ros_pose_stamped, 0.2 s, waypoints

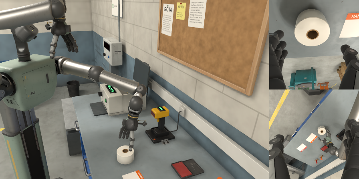R 360 -15 618, 0 0 -100, 0 100 0, 126, tips 0 -75 145, 23 74 147, 0 74 147, -23 74 147. L 670 65 116, -12 -25 -96, 68 -73 11, 117, tips 0 68 146, 23 -68 147, 0 -67 147, -23 -67 147. Camera 1097 -806 858, -37 84 -40, 91 41 1
right_pose: {position: {x: 0.3605, y: -0.0148, z: 0.6178}, orientation: {x: 0.001, y: -1.000, z: 0.001, w: 0.001}}
right_gripper: {position: 0.1261}
right_thumb: {thumb_x: 0.0000, thumb_y: -0.0753, thumb_z: 0.1451}
right_index: {index_x: 0.0230, index_y: 0.0736, index_z: 0.1467}
right_middle: {middle_x: 0.0000, middle_y: 0.0736, middle_z: 0.1467}
right_ring: {ring_x: -0.0230, ring_y: 0.0736, ring_z: 0.1467}
left_pose: {position: {x: 0.6697, y: 0.0653, z: 0.1156}, orientation: {x: 0.924, y: 0.354, z: -0.103, w: 0.098}}
left_gripper: {position: 0.1166}
left_thumb: {thumb_x: 0.0000, thumb_y: 0.0677, thumb_z: 0.1456}
left_index: {index_x: 0.0230, index_y: -0.0679, index_z: 0.1472}
left_middle: {middle_x: 0.0000, middle_y: -0.0667, middle_z: 0.1469}
left_ring: {ring_x: -0.0230, ring_y: -0.0671, ring_z: 0.1469}

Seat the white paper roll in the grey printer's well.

right_pose: {position: {x: 0.3603, y: -0.0146, z: 0.6176}, orientation: {x: 0.000, y: -1.000, z: 0.001, w: 0.001}}
left_pose: {position: {x: 0.6696, y: 0.0656, z: 0.0856}, orientation: {x: 0.928, y: 0.360, z: -0.085, w: 0.049}}
left_gripper: {position: 0.1139}
left_thumb: {thumb_x: 0.0000, thumb_y: 0.0647, thumb_z: 0.1456}
left_index: {index_x: 0.0230, index_y: -0.0662, index_z: 0.1480}
left_middle: {middle_x: 0.0000, middle_y: -0.0648, middle_z: 0.1478}
left_ring: {ring_x: -0.0230, ring_y: -0.0652, ring_z: 0.1478}
